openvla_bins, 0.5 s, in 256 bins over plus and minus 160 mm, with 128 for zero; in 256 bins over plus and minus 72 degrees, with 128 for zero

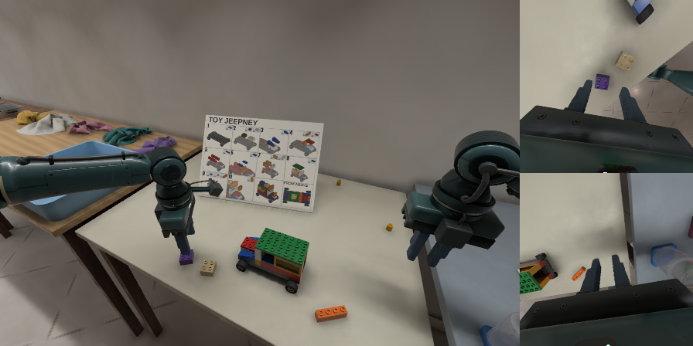R 305 156 392, 0 85 53, 91 22 -35, 21. L -175 163 509, 1 85 53, 11 53 -84, 50. Base. Camera 492, 0 -85 -53

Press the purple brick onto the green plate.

128 128 128 128 128 128 50 116 137 135 128 125 126 115 128 128 128
